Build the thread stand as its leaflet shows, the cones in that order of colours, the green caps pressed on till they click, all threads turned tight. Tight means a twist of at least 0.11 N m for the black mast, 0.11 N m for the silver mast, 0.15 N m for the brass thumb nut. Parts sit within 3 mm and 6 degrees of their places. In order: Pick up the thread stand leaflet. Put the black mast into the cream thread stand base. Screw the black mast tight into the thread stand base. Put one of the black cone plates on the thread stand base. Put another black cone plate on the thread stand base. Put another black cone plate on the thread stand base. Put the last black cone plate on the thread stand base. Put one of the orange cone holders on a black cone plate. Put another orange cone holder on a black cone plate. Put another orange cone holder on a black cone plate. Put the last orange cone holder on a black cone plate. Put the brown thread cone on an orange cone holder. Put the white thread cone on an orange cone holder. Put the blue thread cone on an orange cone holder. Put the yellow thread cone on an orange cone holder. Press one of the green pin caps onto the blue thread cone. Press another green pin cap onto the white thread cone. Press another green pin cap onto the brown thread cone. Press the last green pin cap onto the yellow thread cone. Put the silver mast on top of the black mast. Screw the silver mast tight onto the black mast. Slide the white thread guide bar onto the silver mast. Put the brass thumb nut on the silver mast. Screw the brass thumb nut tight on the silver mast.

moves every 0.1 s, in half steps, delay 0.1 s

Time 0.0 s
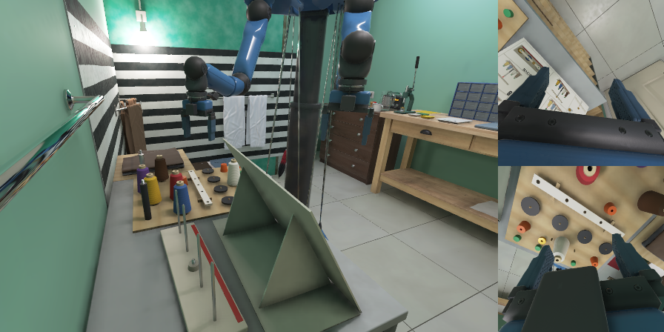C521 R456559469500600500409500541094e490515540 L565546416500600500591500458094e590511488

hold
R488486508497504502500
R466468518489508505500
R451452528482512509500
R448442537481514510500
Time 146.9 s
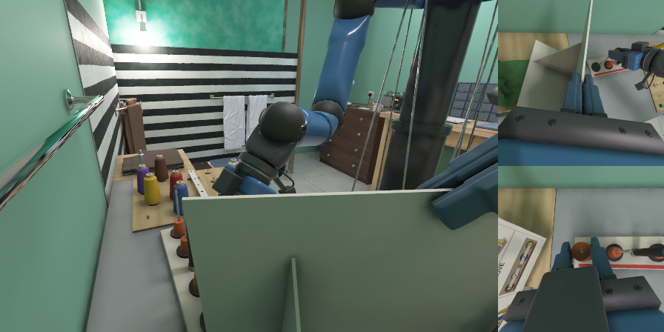C521 R485568331450579464441500581031e553531422 L535526292428569510496482598007e620521344

hold
hold
hold
R498504499
R497508497
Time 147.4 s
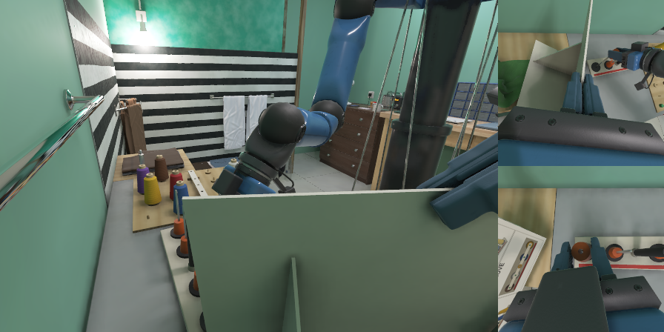C521 R485568331450579464441500581031e553531422 L535525292428569510496482598007e620521344

R498512499
R500516500
R500516500
R502518501
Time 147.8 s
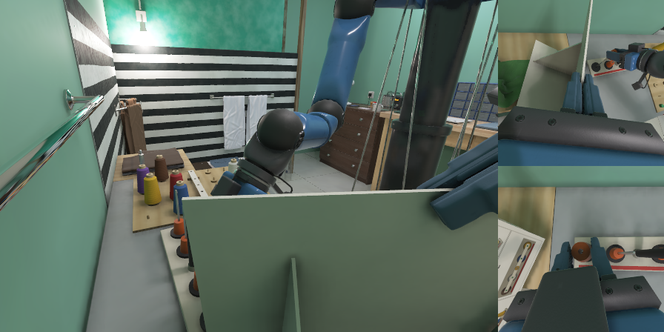C521 R484571331450579464441500581031e552530421 L535526292428569510496482598007e620521344

R502526501
R500540500
R499560502
R499578502
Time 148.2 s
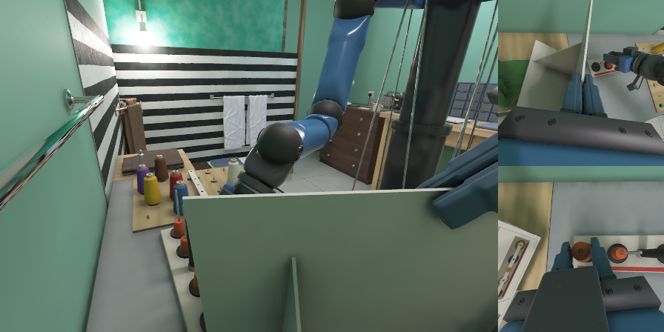C521 R484578331450579464441500581031e553530422 L535525292428569510496482598007e620521344

R500584500
R502578501
R502558501
R502538501
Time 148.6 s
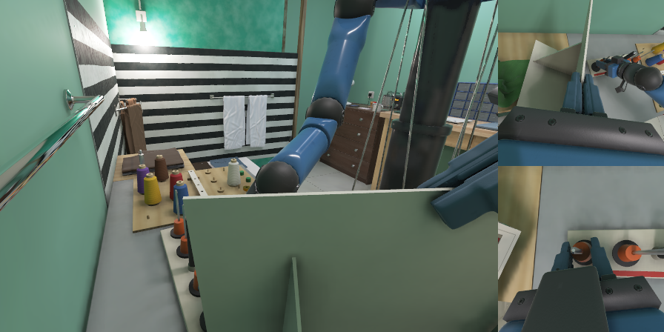C521 R484596331450579464441500581031e551528419 L536525292428569510496482598007e621521344

R502524501
R500518503
hold
R502502501
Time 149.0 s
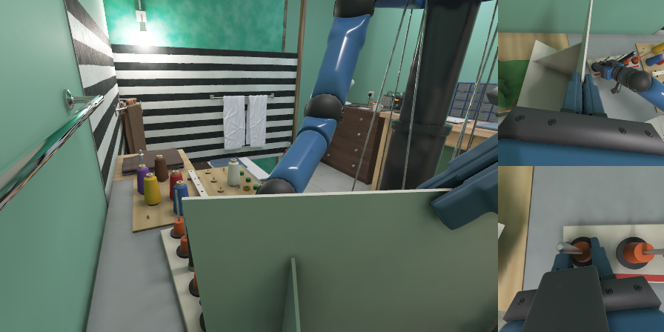C521 R484603331450579464441500581031e550526417 L535526292428569510496482598007e620521344

hold
hold
R500500500500500500513
hold
hold
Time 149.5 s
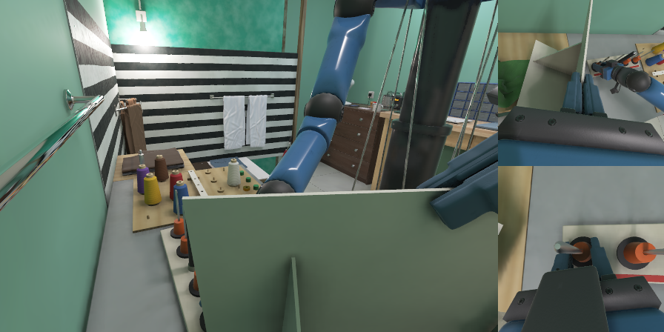C521 R484603331450579464441500581031e549526416 L535525292428569510496482598007e620521344

hold
hold
hold
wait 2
R516474513500500500514
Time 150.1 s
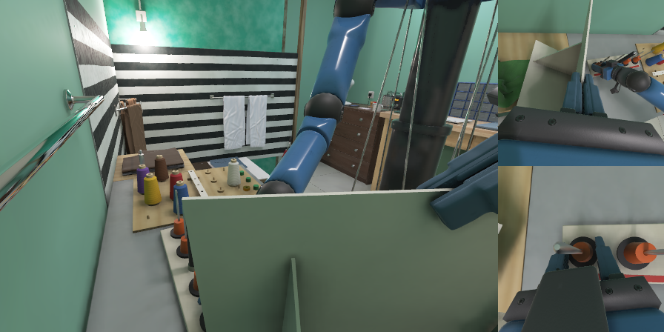C521 R484603331450579464441500581044e549525416 L535526292428569510496482598007e620521344

R531450525
R531450548
R521458576
R501468594500504500500
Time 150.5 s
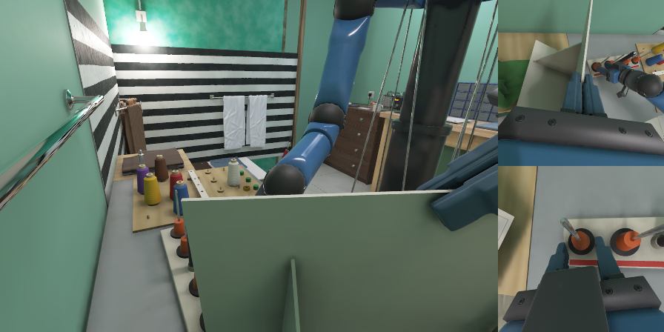C521 R489596337451579464441500581044e556534427 L535526292428569510496482598007e620521344

R477472598501508498500
R461474599501508498500
R453474599501508498500
R455472597503508500500
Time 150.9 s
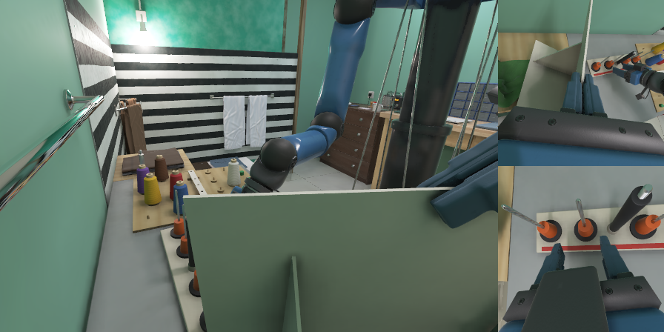C521 R485589358450580466445500583058e561542443 L535525292428569510496482598007e620521344

R455472597503508500500
R455472597501510498500
R456472596501510498500
R456474596501508498500
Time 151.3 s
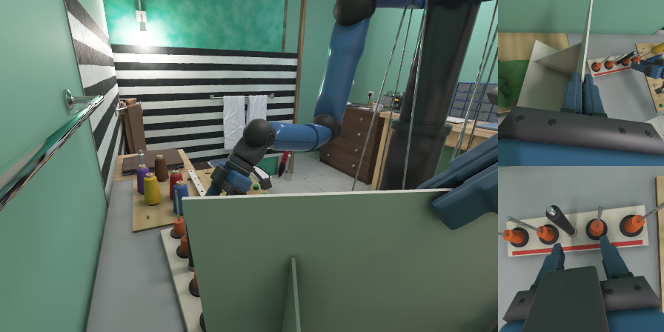C521 R475583379449581470450500587058e562544452 L535525292428569510496482598007e621521344

R455474597501508498500
R455474597501510498500
R455476597503510500500
R453482596503508500500
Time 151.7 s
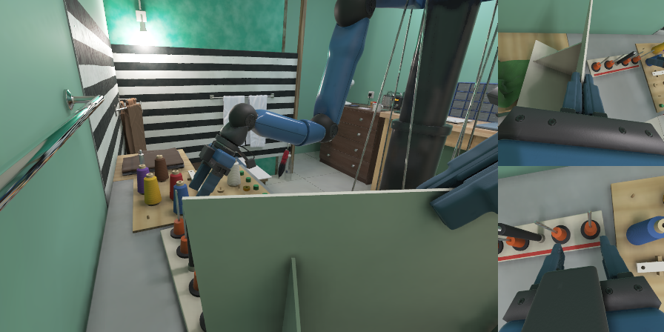C521 R465577401448582474456500590058e562545457 L535526292428569510496482598007e620521344

R453486596501508498500
R452490597501508498500
R450496596501508498500
R450500596501508498500
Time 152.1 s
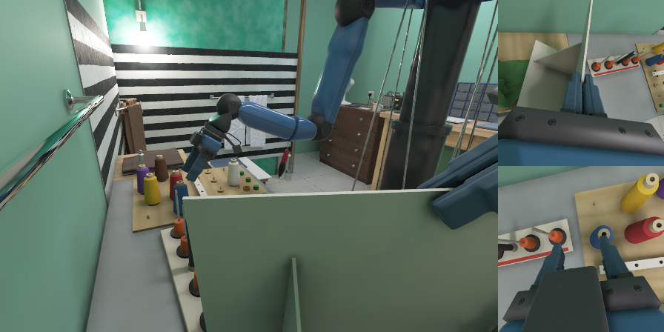C521 R454574422448582478461500592058e558544460 L535525292428569510496482598007e621521344

R449504595501508498500
R449508595501508498500
R450508596501508498500
R450506596501508498500
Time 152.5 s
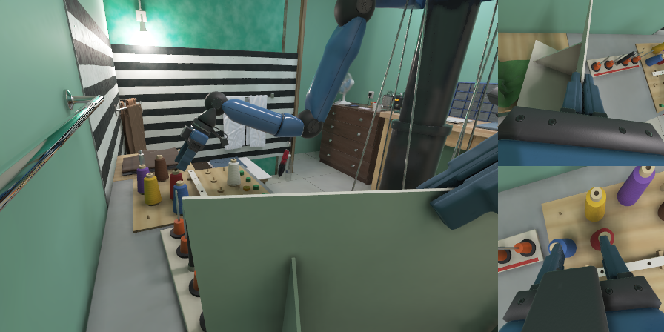C521 R442575444448583481466500594058e551543464 L535525292428569510496482598007e620521344

R449508595501508498500
R449508595501508498500
R450508596501508498500
R450508593501508498500
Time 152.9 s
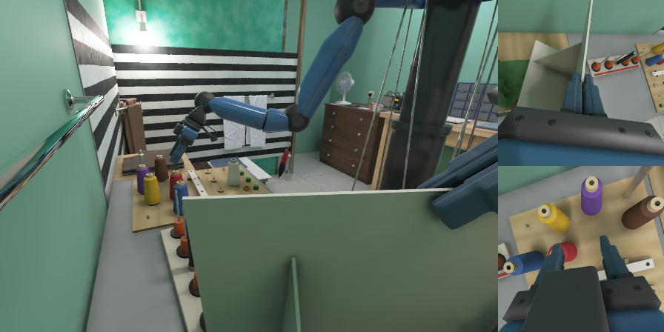C521 R431577465448584485472500596058e540539470 L535525292428569510496482598007e620521344

R454508589501508498500
R461504577
R468504564500504500500
R477502548501506498500
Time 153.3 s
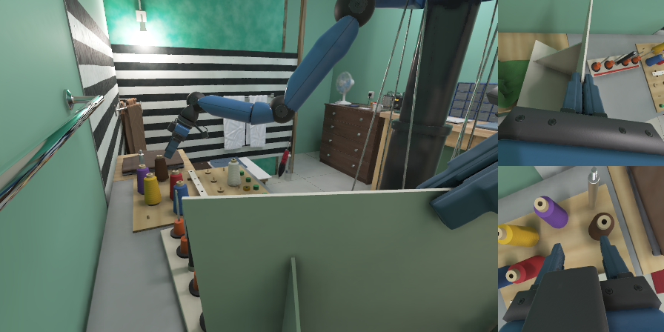C521 R420579484449585487476500597058e529532477 L535525292428569510496482598007e620521344

R485500531
R491500518
R497500507
hold
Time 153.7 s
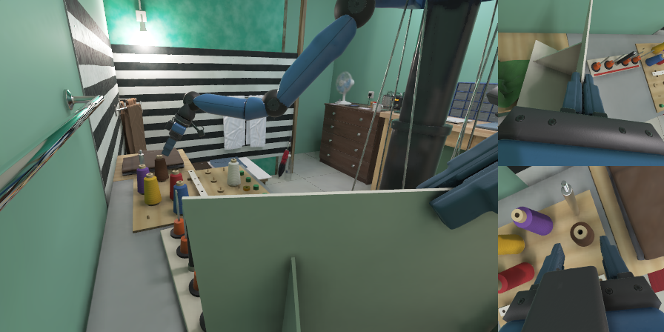C521 R416580492449585489479500598058e524528480 L535525292428569510496482598007e620521344

hold
R498502499
R487520497
R478538495
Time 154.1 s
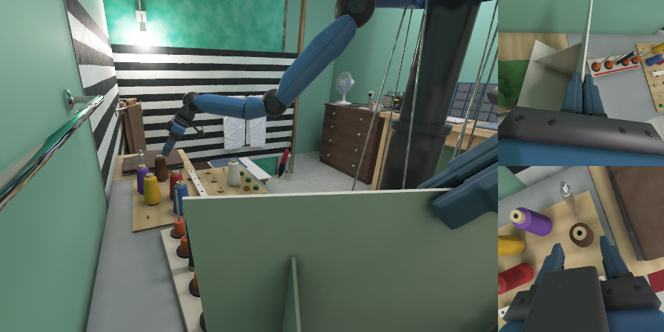C521 R415581492449585489479500598058e524527480 L535525292428569510496482598007e620521344

R477540494
R480534496
R481530498
R484528497
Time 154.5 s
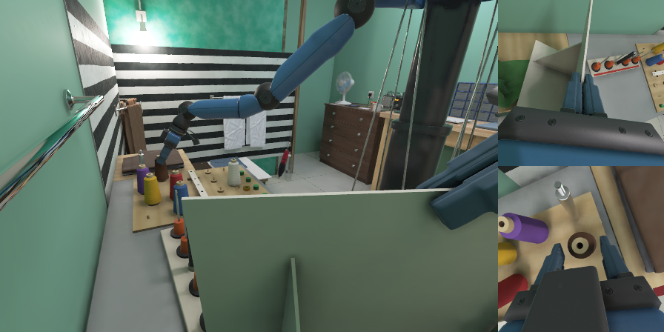C521 R410589491449585489479500598058e517522481 L535526292428569510496482598007e620521344

R491516498
R497504500
hold
hold
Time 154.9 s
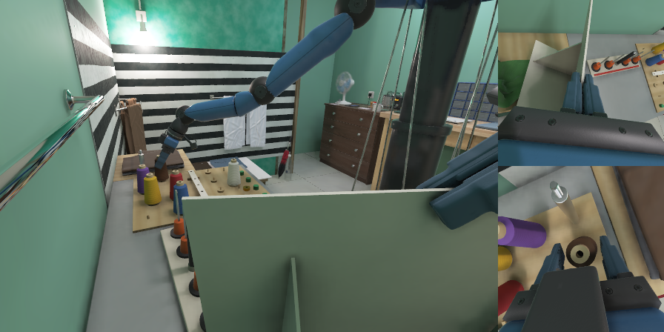C521 R408593491449585489479500598058e513517481 L535525292428569510496482598007e620521344

R500498500500500500460
R500498500500500500460
R502498501500500500460
R502500501
R502500501500500500460
R500500500500500500490
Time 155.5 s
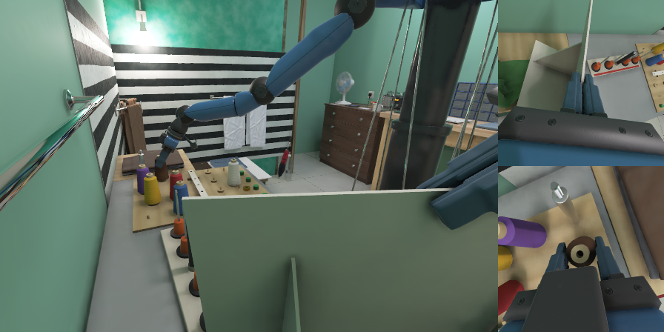C521 R408592491449585489479500598044e513517481 L535525292428569510496482598007e620521344

R500500500500500500490
R500500500500500500490
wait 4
R502474501
R504448495
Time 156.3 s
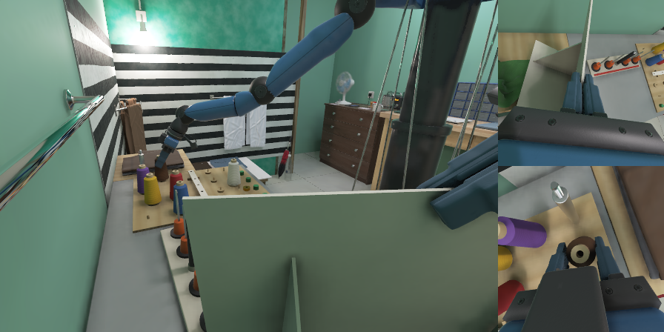C521 R409592491449586489479500598043e513517481 L535525292428569510496482598007e620521344

R513436472
R527432445
R538436425499498502500
R540442416499496502500
